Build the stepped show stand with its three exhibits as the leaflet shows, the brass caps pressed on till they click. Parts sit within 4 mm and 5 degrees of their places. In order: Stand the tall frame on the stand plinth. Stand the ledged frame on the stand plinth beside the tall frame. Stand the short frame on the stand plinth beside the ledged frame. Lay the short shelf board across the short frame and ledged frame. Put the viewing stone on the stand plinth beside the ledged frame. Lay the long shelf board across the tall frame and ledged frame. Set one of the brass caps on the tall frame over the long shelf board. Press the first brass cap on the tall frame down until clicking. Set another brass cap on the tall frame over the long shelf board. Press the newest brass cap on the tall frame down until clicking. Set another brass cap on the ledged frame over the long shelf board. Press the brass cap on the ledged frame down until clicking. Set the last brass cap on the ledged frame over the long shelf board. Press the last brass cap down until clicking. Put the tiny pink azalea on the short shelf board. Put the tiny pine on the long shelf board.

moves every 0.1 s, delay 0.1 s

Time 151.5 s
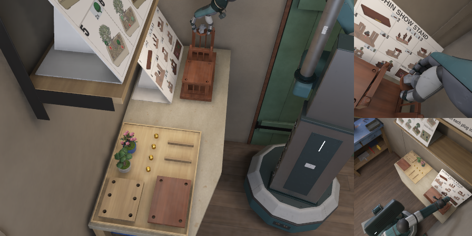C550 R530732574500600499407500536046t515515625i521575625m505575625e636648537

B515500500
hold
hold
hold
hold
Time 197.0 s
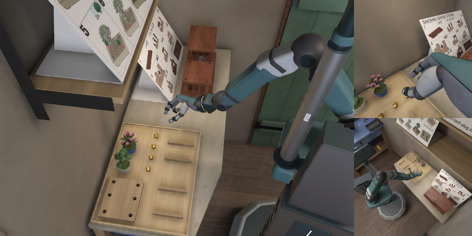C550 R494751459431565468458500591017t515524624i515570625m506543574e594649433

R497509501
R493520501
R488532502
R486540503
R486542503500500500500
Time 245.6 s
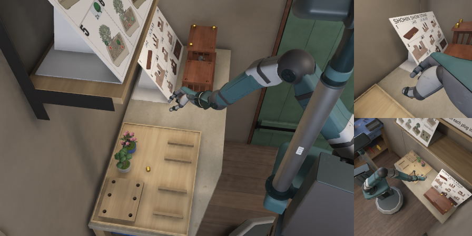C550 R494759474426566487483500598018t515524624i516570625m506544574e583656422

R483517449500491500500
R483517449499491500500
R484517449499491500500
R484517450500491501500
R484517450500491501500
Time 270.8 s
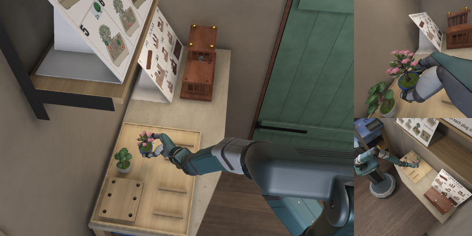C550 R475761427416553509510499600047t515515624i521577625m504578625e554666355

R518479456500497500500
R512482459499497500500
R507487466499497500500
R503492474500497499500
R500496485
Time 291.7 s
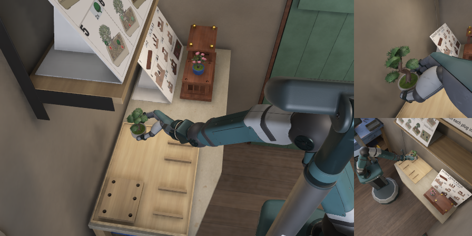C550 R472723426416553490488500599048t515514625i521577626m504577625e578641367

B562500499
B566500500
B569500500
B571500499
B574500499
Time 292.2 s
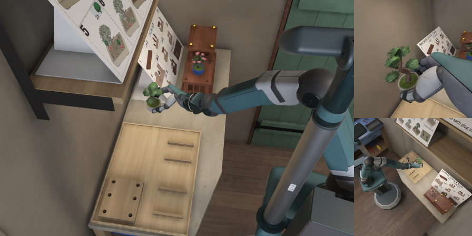C550 R484723457415553490488500599048t515514625i521577626m504577625e590641400

B576500499
B576500499
B576500499
B576500500
B575500500
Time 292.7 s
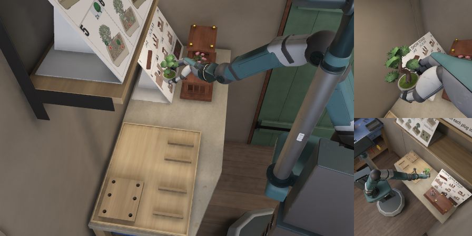C550 R498723495415553490489500599048t515514625i521577626m504577625e604641437

B573500499
B571500499
B568500499
B564500500
B561500500
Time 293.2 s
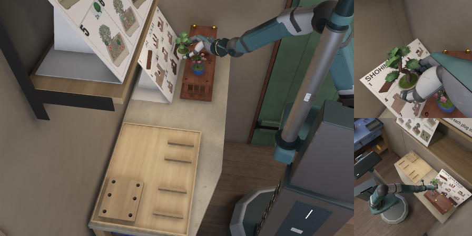C550 R510723527415552490489500599048t515514625i521577626m504577625e614641465

B556500499
B551500499
B546500499
B540500500
B534500500
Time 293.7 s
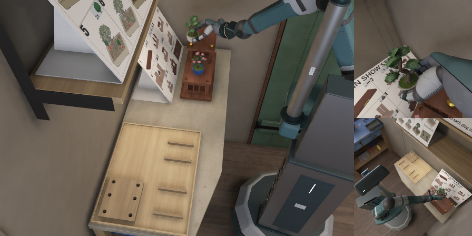C550 R520723554415552491489500599048t515514625i521577626m504577625e625641491

B527500500
B521500500
B514500500
B508500500
hold
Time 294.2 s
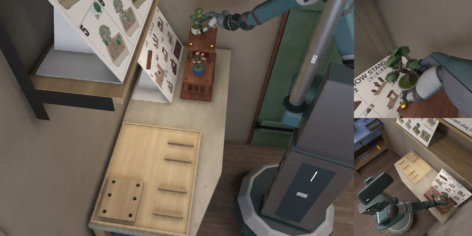C550 R525723566415552491489500599048t515514625i521577626m504577625e629641504

hold
hold
hold
hold
B504500500
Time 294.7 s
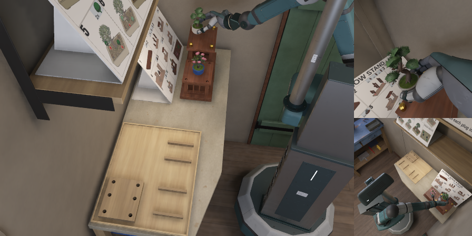C550 R525723567415553491489500599048t515514625i521577626m504577625e630641505

B513500500
B519500500
B516500499
hold
hold
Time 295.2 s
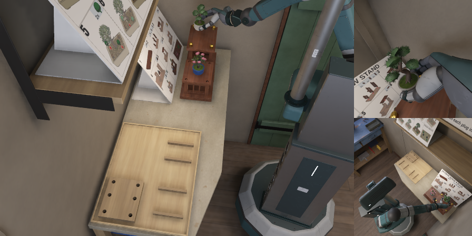C550 R528724574415552491489500599048t515514625i521577626m504577625e632641510

hold
hold
hold
hold
hold
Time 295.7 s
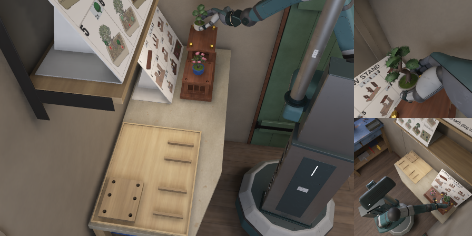C550 R528723573415553491489500599048t515514625i521577626m504577625e632641510

hold
hold
hold
R504505501
R508512502500501500500
R511519502t502511499i499493499m501496500
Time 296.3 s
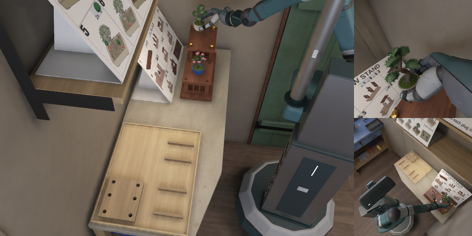C550 R528724573415553491489500599048t515514625i521577626m504577625e632642511

R510521502500502500500
R507519502
R504515501
R502508500
R501503500
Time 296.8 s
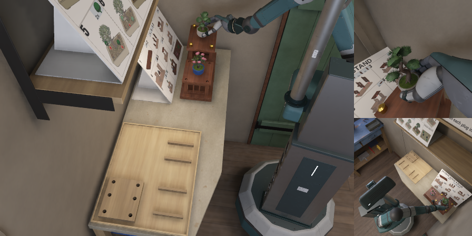C550 R532734574415553493491500600048t516514625i521577626m504577626e629645514

hold
hold
R500503500
R501506500
R501507500
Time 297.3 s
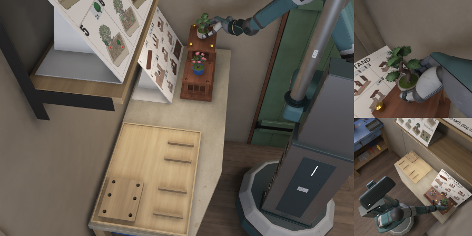C550 R532736574415553493491500600048t516514625i521577626m504577626e628645514

R501505500
R500503500t500511499m500496499
hold
hold
hold
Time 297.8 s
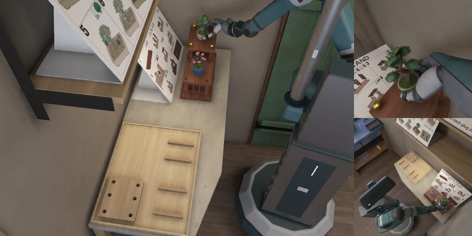C550 R532737574415553493491500600047t515514625i521577626m504576626e627646515

Rt500506499i500497499m500498499
Rt501500500i500500501m500499500
Rt500498500i500502500m500502500
Rt500496500i500504500m500504500
Rt500490500i500511500m500513500
Rt500486500i500515500m500516500
Rt500491500i500511500m500512500
Rm500505499
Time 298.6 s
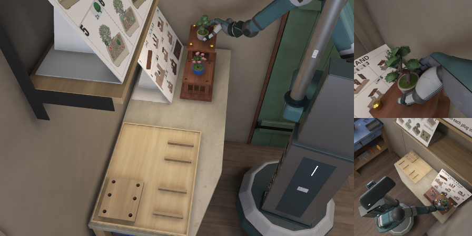C550 R532738574415553493491500600074t515501625i521591626m504591626e627646515

hold
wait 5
R505497500
R515493500500502500500
R524488500500503500500
R530486499500503500500
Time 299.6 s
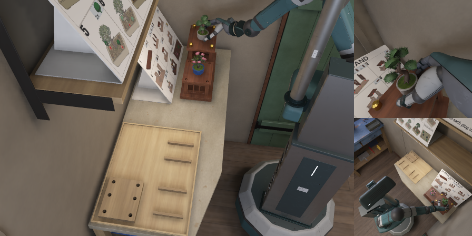C550 R535737574415553494492500600078t515500625i521593626m504593625e629645514

R535486492500503500500
R540488480
R542489471500501500500
R542490469500501500500
R535492473
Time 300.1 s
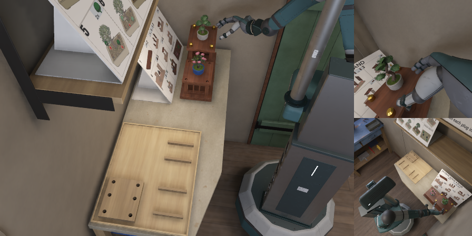C550 R556729566415552498497500600078t515500625i521593626m504593625e646634503

R526494479
R515497487
R506499494
hold
hold
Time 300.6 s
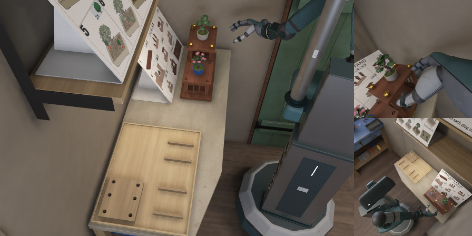C550 R566727559415552498498500600078t515500625i521593626m504593625e652631498

hold
hold
hold
hold
hold
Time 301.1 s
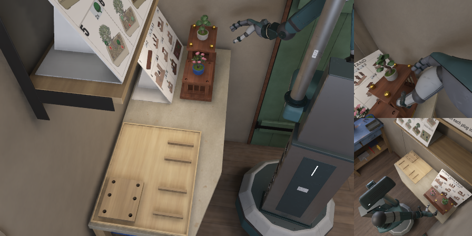C550 R566727559415553498497500600078t515500625i521593626m504593625e652631498

hold
hold
hold
hold
hold
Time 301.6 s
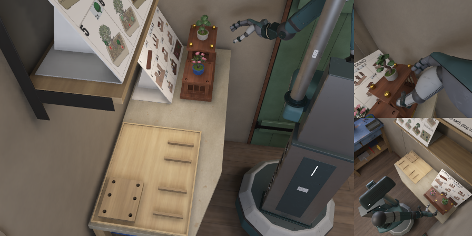C550 R566727559415553498497500600078t515500625i521593626m504593625e652631498

done
